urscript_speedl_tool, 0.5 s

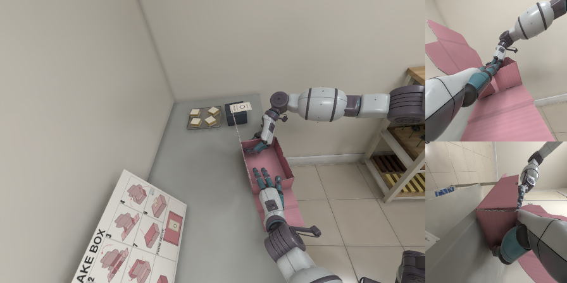R 55 722 666, -79 61 0, 0 0 -100, 4, tips 19 49 151, 29 73 153, 6 74 154. L 106 756 398, 7 89 46, 23 43 -87, 35, tips 74 -128 92, 38 -177 119, 6 -189 126. Base. Camera 1549, -12 69 71, 99 17 0

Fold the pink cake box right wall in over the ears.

speedl(in_tool([-0.022, 0.000, -0.016, 0.00, 0.00, 0.00]), a=5) # right
rq_move(255) # right
set_thumb([0.001, 0.015, -0.008]) # right
set_index([0.000, -0.010, -0.004]) # right
set_middle([0.001, -0.006, -0.002]) # right
speedl(in_tool([0.000, 0.000, 0.000, 0.00, 0.00, 0.01]), a=5) # left
rq_move(180) # left
set_thumb([0.000, 0.000, 0.000]) # left
set_index([0.000, 0.000, 0.000]) # left
set_middle([0.000, 0.000, 0.000]) # left
set_base([0.000, 0.000, 0.000])
